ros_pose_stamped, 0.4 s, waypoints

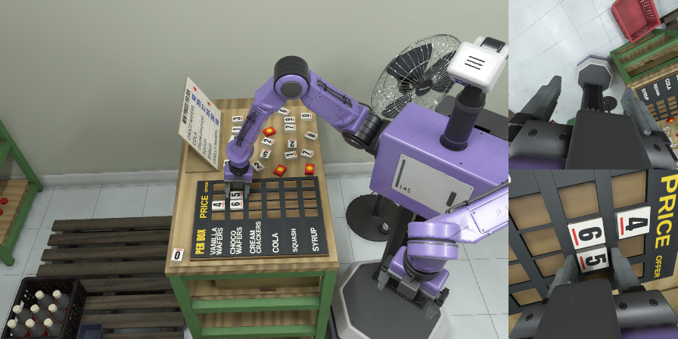R 312 -560 48, 12 -6 -99, 63 -76 13, 54. L 500 100 403, 0 0 -100, 0 -100 0, 94. Base. Camera 984 149 1262, -49 -45 -75, -64 77 -5
right_pose: {position: {x: 0.3119, y: -0.5604, z: 0.0484}, orientation: {x: 0.937, y: 0.341, z: 0.048, w: 0.051}}
right_gripper: {position: 0.0541}
left_pose: {position: {x: 0.5004, y: 0.1002, z: 0.4033}, orientation: {x: 1.000, y: 0.000, z: 0.000, w: 0.000}}
left_gripper: {position: 0.0940}
base: {forward: 0.0000, left: 0.0000, turn_left: 0.000}

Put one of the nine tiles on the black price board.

right_pose: {position: {x: 0.2840, y: -0.5882, z: 0.0854}, orientation: {x: 0.988, y: 0.146, z: 0.044, w: 0.032}}
left_pose: {position: {x: 0.5001, y: 0.1002, z: 0.4038}, orientation: {x: 1.000, y: 0.000, z: 0.000, w: 0.000}}
